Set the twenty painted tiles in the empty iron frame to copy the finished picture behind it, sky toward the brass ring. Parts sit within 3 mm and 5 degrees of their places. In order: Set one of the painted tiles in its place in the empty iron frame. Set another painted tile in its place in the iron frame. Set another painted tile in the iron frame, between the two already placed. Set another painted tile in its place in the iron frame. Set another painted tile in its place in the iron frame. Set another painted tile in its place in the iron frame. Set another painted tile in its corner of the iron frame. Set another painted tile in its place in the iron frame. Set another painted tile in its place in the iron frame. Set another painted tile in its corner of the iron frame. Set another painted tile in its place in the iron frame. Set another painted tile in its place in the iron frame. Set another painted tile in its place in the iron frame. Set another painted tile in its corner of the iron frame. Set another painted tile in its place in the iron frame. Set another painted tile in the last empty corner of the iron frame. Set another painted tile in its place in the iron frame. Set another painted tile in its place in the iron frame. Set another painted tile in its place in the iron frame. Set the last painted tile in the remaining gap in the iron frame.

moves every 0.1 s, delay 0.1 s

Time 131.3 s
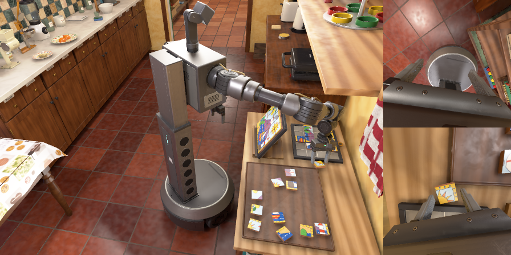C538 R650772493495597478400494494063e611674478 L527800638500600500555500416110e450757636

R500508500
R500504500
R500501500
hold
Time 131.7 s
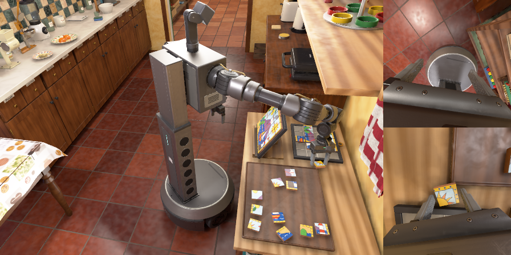C538 R649775493495597478400494494063e611675479 L527800638500600500555500416110e450757636

R500499500500501500484
hold
hold
R500500500
R500500500500500500495
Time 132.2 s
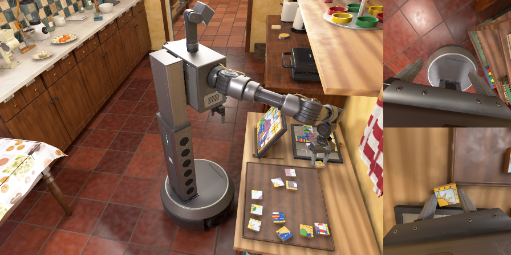C538 R649775493495597478400494495050e611675479 L527800638500600500555500416110e450757636

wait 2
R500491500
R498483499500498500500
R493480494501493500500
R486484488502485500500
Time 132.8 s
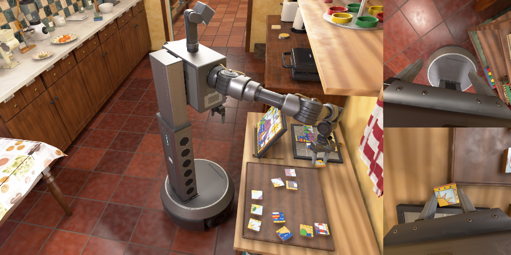C538 R649771493496597478400494493050e610673476 L527800638500600500555500416110e450757636

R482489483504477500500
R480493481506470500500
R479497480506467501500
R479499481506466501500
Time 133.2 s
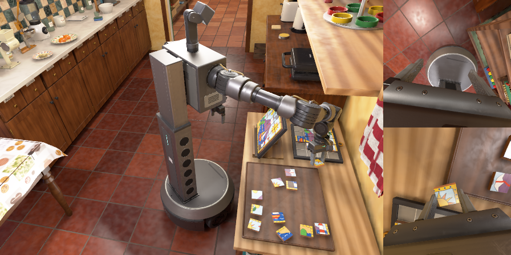C538 R642767487502599483408495462050e600669463 L527800638500600500555500416110e450757636

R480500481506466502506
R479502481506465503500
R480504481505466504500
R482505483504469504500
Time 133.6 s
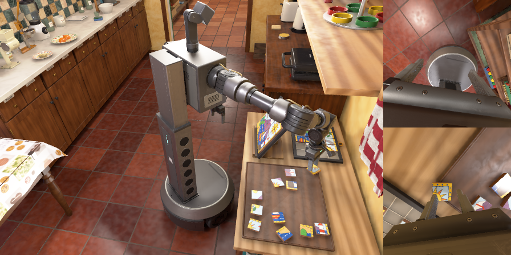C538 R634767479505600492434497425046e589666453 L527800638500600500555500416110e450757636

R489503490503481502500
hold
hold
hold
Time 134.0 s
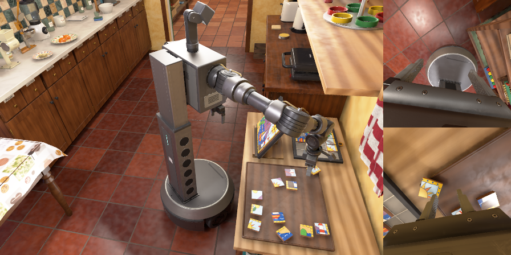C538 R631768476504600496452499412046e586665451 L527800638500600500555500416110e450757636

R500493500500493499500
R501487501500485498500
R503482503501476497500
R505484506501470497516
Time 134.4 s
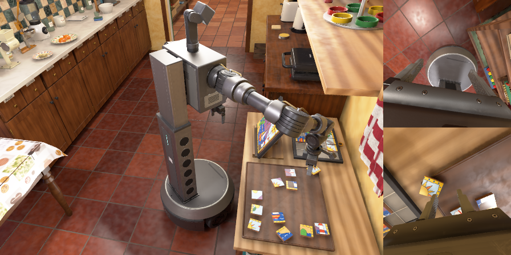C538 R631765476506600497463499407046e583664449 L527800638500600500555500416110e450757636

R509487508502466497500
R511493510502465497500
R513498511502465497500
R512504511502466498500
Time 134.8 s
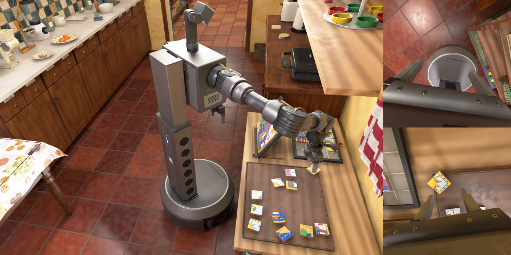C538 R634761479510599503506502400062e582663448 L527800638500600500555500416110e450757636

R510509509503467498500
R507513506503471498500
R503511503502478498500
R501508501501485499500
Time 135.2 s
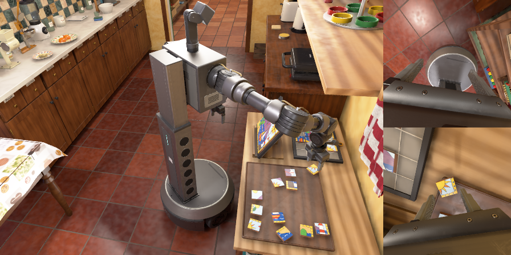C538 R638765482510599510545505411062e585664450 L527800638500600500555500416110e450757636

hold
hold
R499500500500500500500
hold
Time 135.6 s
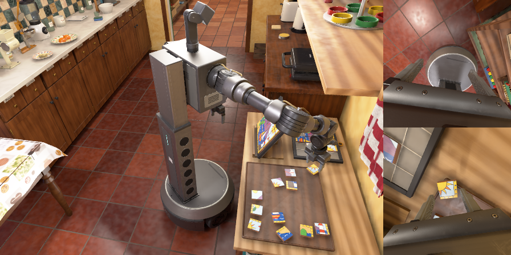C538 R638766482509599512554505416062e585664450 L527800638500600500555500416110e450757636

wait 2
R503504501499505499500
R505508502498510499500
R504512502498509499500
R502514501
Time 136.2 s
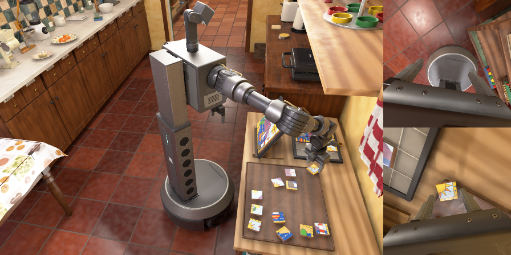C538 R639769483511599509546503411062e587665452 L527800638500600500555500416110e450757636

R500512500
R500509500
R499506500
R500504501
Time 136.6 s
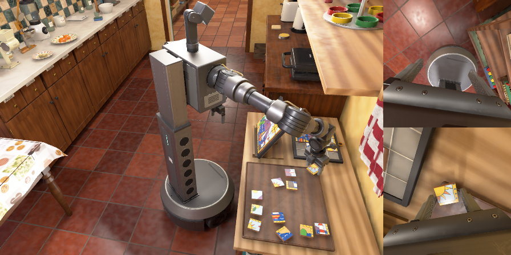C538 R639773483511599509545503411062e588667453 L527800638500600500555500416110e450757636

R500502501
hold
hold
R500499500500500500481
hold
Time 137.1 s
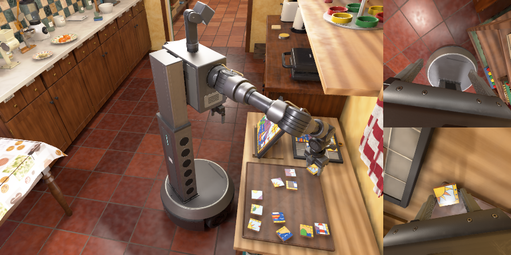C538 R639773483512599509545503411062e588667453 L527800638500600500555500416110e450757636

hold
hold
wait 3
R500500500500500500490
hold
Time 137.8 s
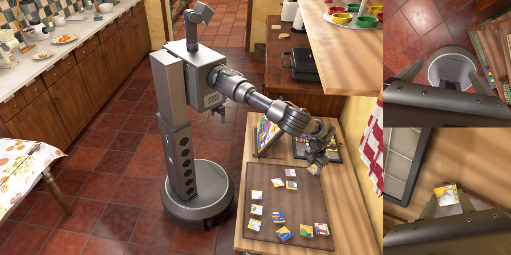C538 R639773483512599509545503411049e588667453 L527800638500600500555500416110e450757636

hold
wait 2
R500491500
R502483502500499500500
R512476509499494500500
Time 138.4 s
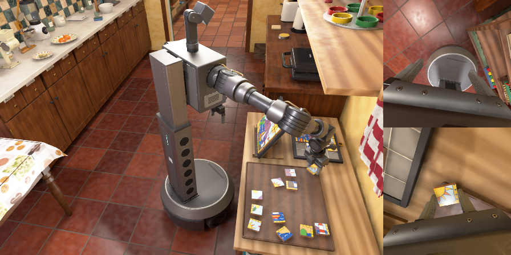C538 R639771483512599509545503411049e588666452 L527800638500600500555500416110e450757636

R523476518498488501500
R536483527497480503500
R544491533497475503500e543510541
R548497535496472503500
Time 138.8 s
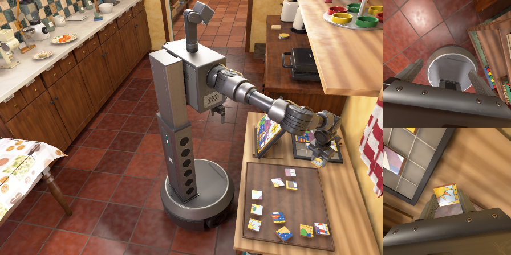C538 R649764490508599508561502421049e597669461 L527800638500600500555500416110e450757636

R548498534496471502500
R544502533495471502500
R540504530495472501500
R531507523495474500500
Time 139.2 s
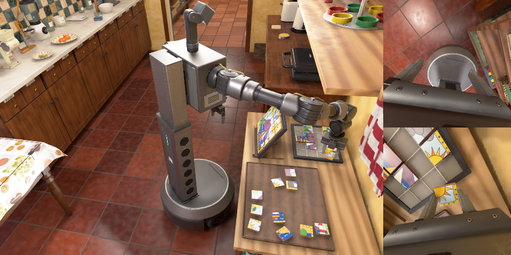C538 R669764503501600505588501453049e614672483 L527800638500600500555500416110e450757636

R521510515496476500500
R511510507497482500500
R504509502498488500500
R500507500499494500500
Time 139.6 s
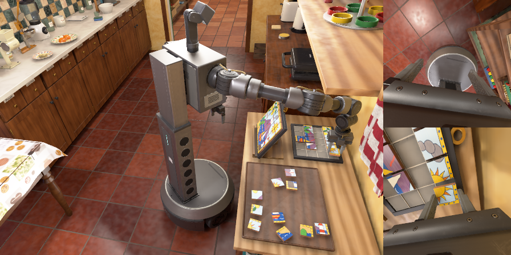C538 R675767507500600501597500475049e620674496 L527800638500600500555500416110e450757636

hold
R500502500
hold
hold
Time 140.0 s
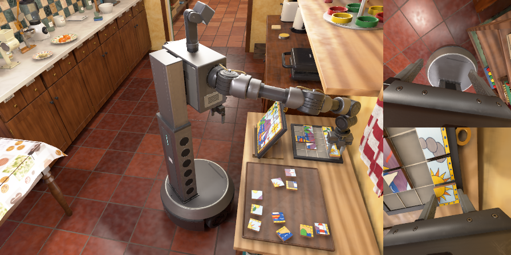C538 R675769507500600500598500478049e620675496 L527800638500600500555500416110e450757636

hold
R499504500
R499508499
R500510500
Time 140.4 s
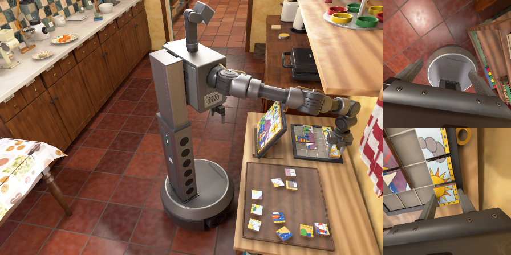C538 R674771507500600500598500478049e620676497 L527800638500600500555500416110e450757636

R501508500
R500505501
R499503500500500500511
hold
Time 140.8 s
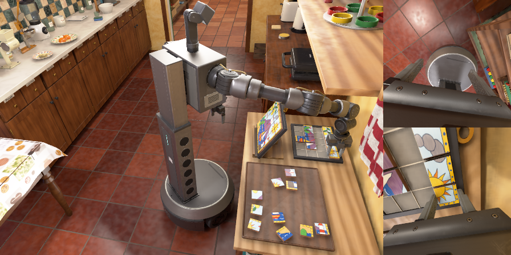C538 R675773507500600500598500478053e620677498 L527800638500600500555500416110e450757636

hold
hold
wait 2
R500491500
R498482498500501500500
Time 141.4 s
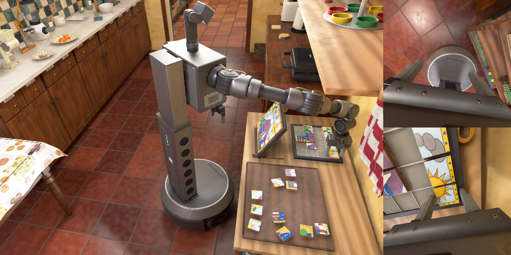C538 R674773507500600500598500478060e620677497 L527800638500600500555500416110e450757636

R489476489500505500500
R478476476500509500503
R466482462500514500500
R460487453501518500500
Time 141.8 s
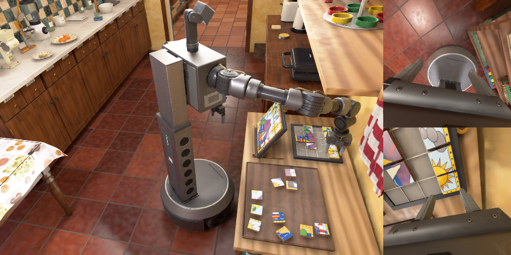C538 R665764497500600500594500465063e614671483 L527800638500600500555500416110e450757636

R457494448501521500500
R458496446500522500500
R460498444500522501500
R462499443500521501500
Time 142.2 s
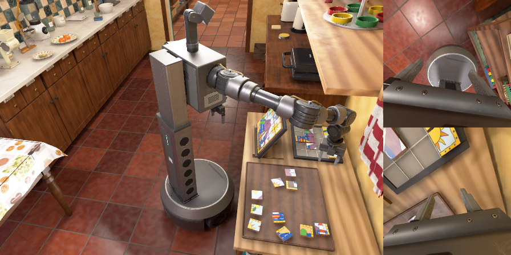C538 R651762480501600500582500443063e599668462 L527800638500600500555500416110e450757636

R464500441500521500500
R466500440500521500500
R468500439500521500500
R470500438500521500500e468495478
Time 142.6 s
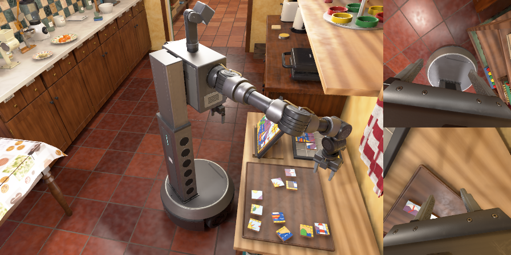C538 R637762458500600500564500423063e584664450 L527800638500600500555500416110e450757636

R473500437500521500500
R476500436500521500500
R478500434500521500500
R480500434500521500500
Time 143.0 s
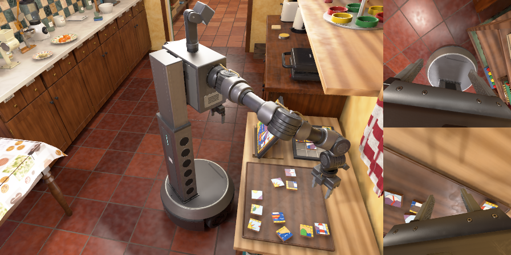C538 R627762434500600501540500408063e574662444 L527800638500600500555500416110e450757636

R483502434500521500500
R486504436500521500500
R489506443499521500500
R493507453499521500500
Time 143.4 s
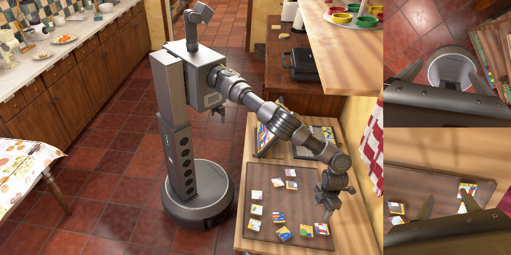C538 R621764410500600501513501401063e577664445 L527800638500600500555500416110e450757636

R496509468499520500500
R498510481499517500500
R499509493499513500500
R499507498500509500500
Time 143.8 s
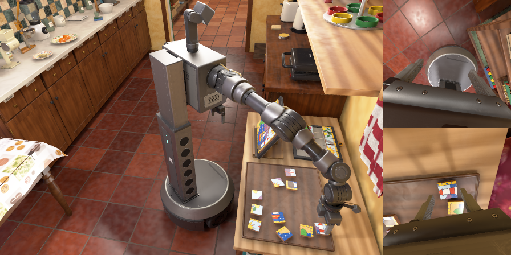C538 R619767400500600500490500401063e581668448 L527800638500600500555500416110e450757636

hold
hold
hold
R500507500499501500500
R500513500499503500500
